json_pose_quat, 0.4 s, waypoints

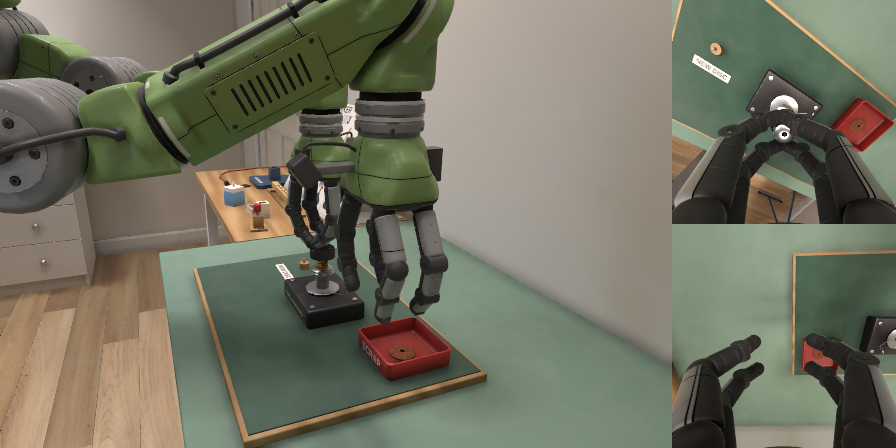R 492 -300 164, 0 0 -100, -1 100 0, 50, tips 18 -33 146, 18 33 146, -18 33 147, -18 -33 146. L 518 -51 130, 0 0 -100, 53 -85 0, 0, tips 20 0 144, 18 -8 147, -18 -6 146, -18 3 146. Base. Camera 296 -670 369, 35 88 -32, 93 -37 0
{"right": {"position": [0.492, -0.300, 0.164], "rotation": [0.001, -0.006, 1.000, -0.002], "gripper": 0.050, "thumb": [0.018, -0.033, 0.146], "index": [0.018, 0.033, 0.146], "middle": [-0.018, 0.033, 0.147], "ring": [-0.018, -0.033, 0.146]}, "left": {"position": [0.518, -0.051, 0.130], "rotation": [0.000, 0.961, 0.278, 0.000], "gripper": 0.000, "thumb": [0.020, 0.000, 0.144], "index": [0.018, -0.008, 0.147], "middle": [-0.018, -0.006, 0.146], "ring": [-0.018, 0.003, 0.146]}, "base": [0.000, 0.000, 0.000]}

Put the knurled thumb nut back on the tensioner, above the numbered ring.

{"right": {"gripper": 0.049, "thumb": [0.018, -0.032, 0.146], "index": [0.018, 0.032, 0.146], "ring": [-0.018, -0.032, 0.146]}, "left": {"position": [0.518, -0.050, 0.130], "rotation": [-0.002, 0.988, -0.154, -0.002], "thumb": [0.019, -0.023, 0.128], "index": [0.018, 0.032, 0.118], "middle": [-0.018, 0.030, 0.119], "ring": [-0.018, -0.033, 0.118]}}
